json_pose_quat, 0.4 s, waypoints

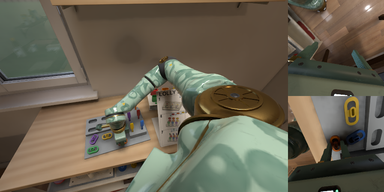R 366 -234 830, 0 0 -100, 80 -60 0, 28. L 323 430 799, 0 0 -100, 0 100 0, 110. Base. Head -54 43. Camera 102 -67 1416, 43 -60 -68, -81 -58 0
{"right": {"position": [0.366, -0.234, 0.830], "rotation": [0.002, -0.893, -0.449, -0.001], "gripper": 0.028}, "left": {"position": [0.323, 0.430, 0.799], "rotation": [0.000, 0.000, -1.000, 0.000], "gripper": 0.110}, "base": [0.000, 0.000, 0.000], "head": [-0.946, 0.746]}

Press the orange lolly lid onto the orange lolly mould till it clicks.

{"right": {"position": [0.367, -0.234, 0.830], "rotation": [0.003, -0.893, -0.449, -0.005], "gripper": 0.000}, "head": [-0.945, 0.746]}
